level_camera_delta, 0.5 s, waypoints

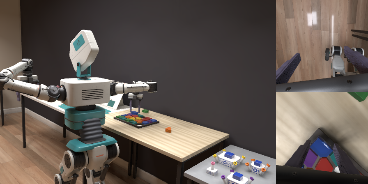R 5 609 2206, 0 100 0, 98 -1 -19, 67. L -785 428 1759, 0 100 0, 61 0 80, 128. Base. Camera 656, 1 19 98, 100 -5 0

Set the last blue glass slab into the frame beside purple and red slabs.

R500510500500501501493 L500500500500500500500 B500500500
